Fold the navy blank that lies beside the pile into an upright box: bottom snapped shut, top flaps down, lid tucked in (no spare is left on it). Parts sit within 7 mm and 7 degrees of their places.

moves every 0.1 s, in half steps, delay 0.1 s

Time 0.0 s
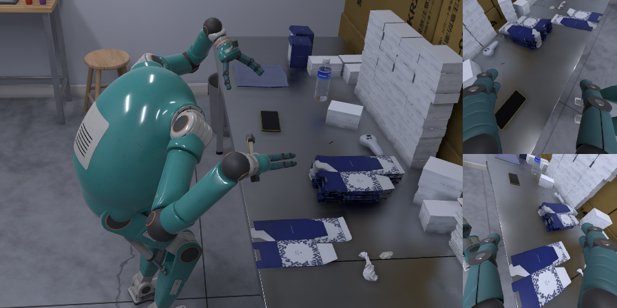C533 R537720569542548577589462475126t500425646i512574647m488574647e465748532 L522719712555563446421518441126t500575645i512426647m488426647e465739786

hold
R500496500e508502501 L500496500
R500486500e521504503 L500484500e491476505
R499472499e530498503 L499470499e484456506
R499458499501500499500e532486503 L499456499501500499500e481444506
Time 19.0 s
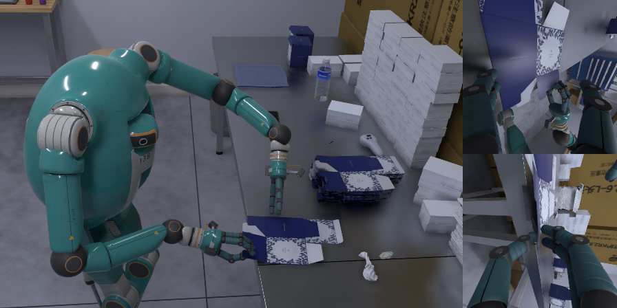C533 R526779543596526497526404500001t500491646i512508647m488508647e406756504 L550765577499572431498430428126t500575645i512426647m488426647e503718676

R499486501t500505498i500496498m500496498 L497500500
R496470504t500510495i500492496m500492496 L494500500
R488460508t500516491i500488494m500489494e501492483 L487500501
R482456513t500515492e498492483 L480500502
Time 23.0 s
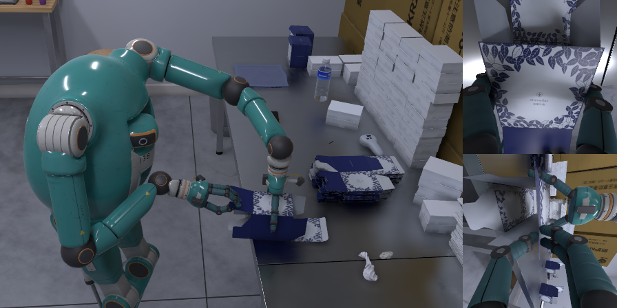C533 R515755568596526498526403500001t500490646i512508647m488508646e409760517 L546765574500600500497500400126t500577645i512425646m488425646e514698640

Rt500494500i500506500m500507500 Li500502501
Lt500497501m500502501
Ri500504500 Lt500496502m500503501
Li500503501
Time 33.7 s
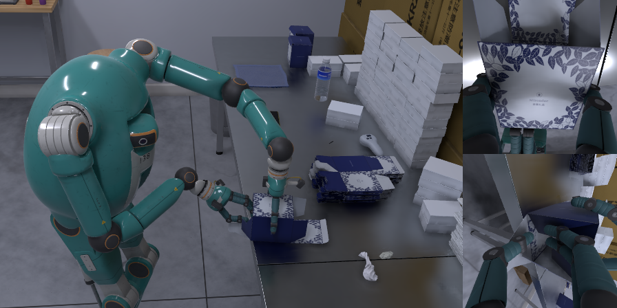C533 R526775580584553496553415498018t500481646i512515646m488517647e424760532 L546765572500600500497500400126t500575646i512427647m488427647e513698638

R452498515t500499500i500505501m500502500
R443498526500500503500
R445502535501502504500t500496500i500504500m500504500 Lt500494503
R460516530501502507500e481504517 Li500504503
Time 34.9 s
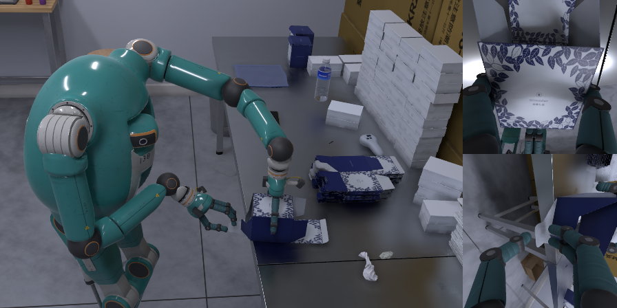C533 R511780575581559496559419497027t500477646i512521647m488521647e410762527 L546765572500600500497500400126t500575646i512426646m488425646e513698638

hold
hold
hold
Lm500508503
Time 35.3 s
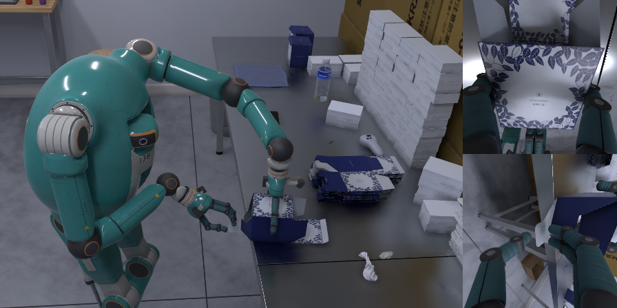C533 R511780575581559496559419497027t500477646i512521647m488521647e410762527 L546765572500600500497500400126t500575646i512426647m488424646e513698638

hold
hold
Lm500508503
hold
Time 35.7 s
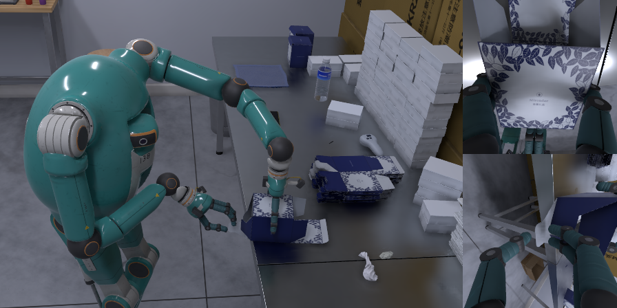C533 R511780575581559496559419497027t500477646i512521647m488521647e410762527 L546765572500600500497500400126t500575646i512426647m488425647e513698638

Li500506503
hold
Lm500507502
R506500498
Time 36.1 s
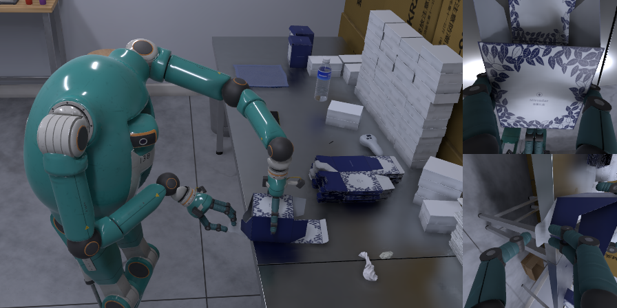C533 R511780575581559496559419497027t500477646i512521647m488521647e410762527 L546765572500600500497500400126t500575645i512425647m488426647e513698638

R519500494500498500500 Li500508503m500507502
R530500495
R536500495e533494495 Lm500505502
R537500497
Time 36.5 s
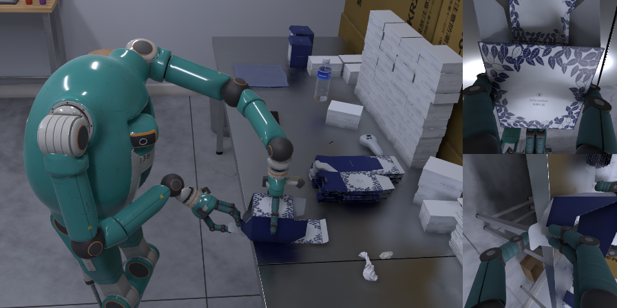C533 R516780575581559496559419497027t500477646i512521647m488521647e415761526 L546765572500600500497500400126t500575645i512426647m488428647e513698638

R537500497 Lm500504502
R533500498 Li500508503
R528500499i500501500
R523500499 Lm500505502
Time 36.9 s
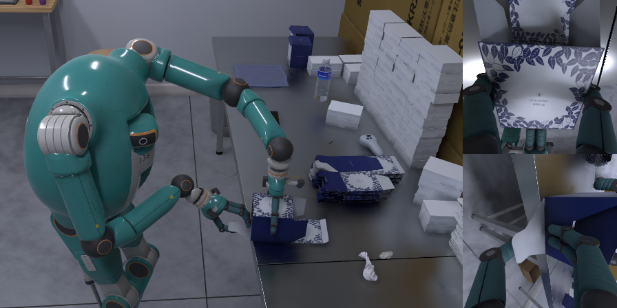C533 R523780574581559496559419498027t500477646i512521647m488521647e421760527 L546765572500600500497500400126t500575645i512426647m488426647e513698638

R511498501 Li500508502
R504492499
R500482500
R500474500500500494500 Lt500492502m500505502
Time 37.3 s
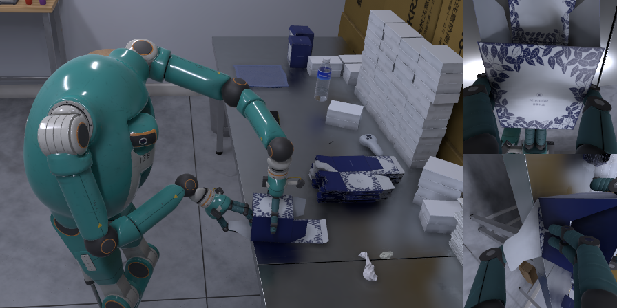C533 R525779574581559496559419498028t500477646i512522647m488521647e423760527 L546765572500600500497500400126t500575645i512428647m488426647e513698638

R501472501499500490500 Li500505502
R500474500498500486500 Lm500504502
R497468500498498480500 Li500504502
R494466500500498479500t500497500i500502500m500503500 Lt500496502
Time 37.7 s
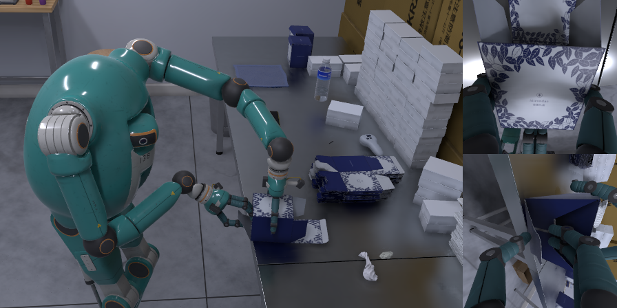C533 R525772574587550496550413498028t500477646i512522647m488521647e420760526 L546765572500600501497501400126t500572646i512428647m488425646e513698638

R490468501500500479500e482504489 Li500504502
R489470502498500480500t500495500i500505500m500505500 Lt500497502
R489472502498500483500t500497500 Lm500506502
R493472501500500482500t500496500i500505500m500505500 Li500504502
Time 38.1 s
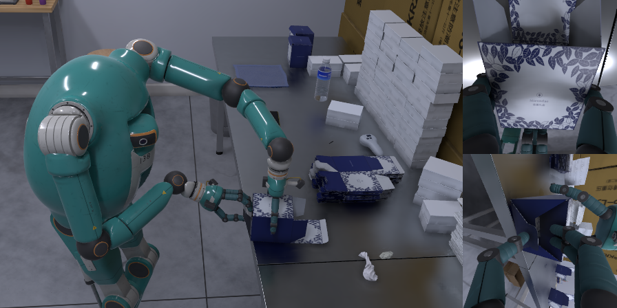C533 R522764574593537496537407499037t500472646i512526647m488526647e417761525 L546765572500600501497501400126t500575645i512427647m488426647e514698638

R499476499500500484500
R507482499499500487500t500495500i500505500m500505500 Lt500495503
R520490498499500490500
R530498498 Lm500504502
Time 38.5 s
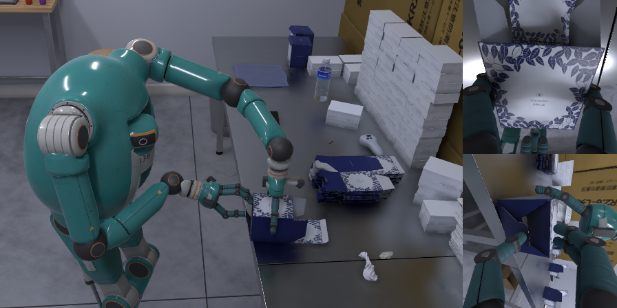C533 R524760574596527496527404499046t500468646i512531647m488531647e416761524 L546765571500600500497500400126t500577645i512425646m488427647e514698638

R533502498
R528502499 Lt500492503
R521502500 Li500506503
R514500498 Lt500492503
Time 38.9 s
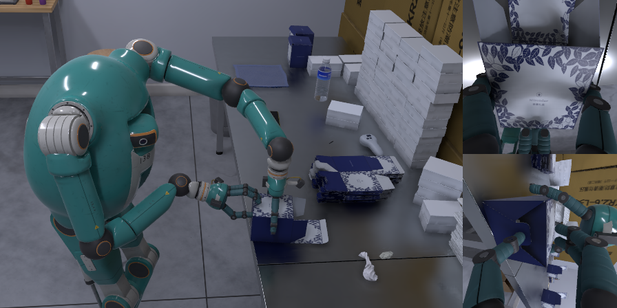C533 R530760574596527496527404499048t500467646i512532647m488532647e420760525 L546765571500600500497500400126t500576645i512425646m488425646e514698638

Lt500492503
hold
Li500508503
Lm500506502
hold
Li500508503
R496500501 Lt500495502i500505502m500503501
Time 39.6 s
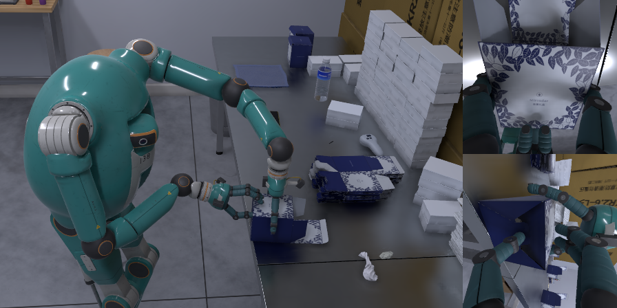C533 R531760574596527496527404499048t500467646i512532647m488532647e421760525 L546765571500600500497500400126t500575645i512425647m488427647e514698638

R477496501e488500495 Lt500493503i500506502m500504502
R460492503500500503500e475502493 Lt500490504i500508503m500507503
R450490501e466504495 Lt500489504
R448490495501500504500t500501500i500499500e464504489 Lm500508503
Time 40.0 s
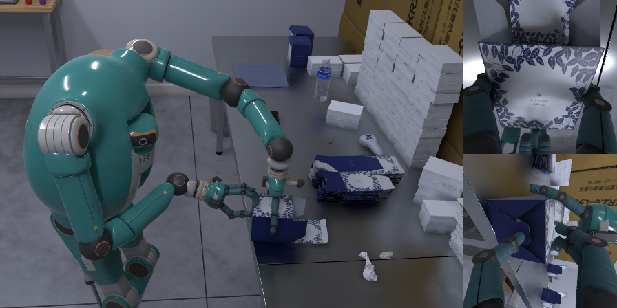C533 R525759574596528496528404499048t500467646i512532647m488532647e416761524 L546765571500600500497500400126t500575646i512426647m488426647e513698638

R452486481501498507500
R463480464499494511500t500502500m500498500 Lt500491503i500508503
R475476445498492513500t500505499i500496499m500495499
R483476432499490514500t500501500i500499500m500499500 L499504499500502497500
